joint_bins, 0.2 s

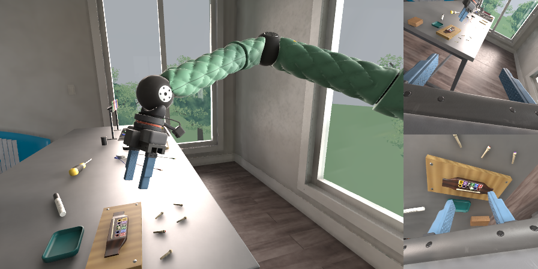R joints -47 128 35 93 115 -52 -1, 871 -461 132, 31 14 -94, -42 91 0, 60. L joints 39 33 -15 119 -80 71 -19, 698 115 232, 13 -96 -23, -98 -17 14, 110. Torso joints 560. Camera 883 17 340, -35 -91 -22, -93 36 -2

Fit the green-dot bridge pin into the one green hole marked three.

done
